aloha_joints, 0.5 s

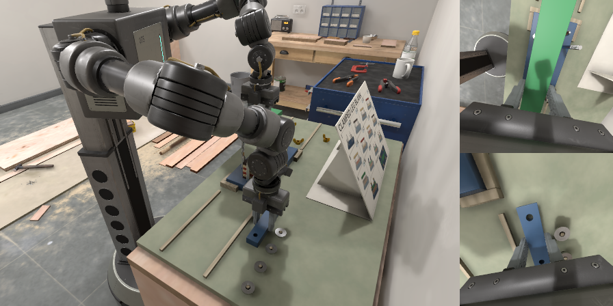R joints 94 39 -124 98 -58 -1 -97, 511 -323 39, 1 0 -100, 91 -42 0, 34. L joints 109 -8 -108 89 -70 20 72, 477 -46 210, -1 0 -100, 91 -42 -1, 45. Torso joints 778. Base. Camera 498 -843 600, -12 83 -54, 99 13 -2
[1.910, -0.138, -1.887, 1.547, -1.215, 0.351, 1.253, 0.40, 1.644, 0.674, -2.169, 1.711, -1.012, -0.021, -1.693, 0.31, 0.778, 0.000, 0.000, 0.000]

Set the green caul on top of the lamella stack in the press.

[1.831, -0.223, -1.976, 1.393, -1.156, 0.325, 1.203, 0.31, 1.643, 0.675, -2.170, 1.710, -1.010, -0.021, -1.695, 0.00, 0.778, 0.000, 0.000, 0.000]
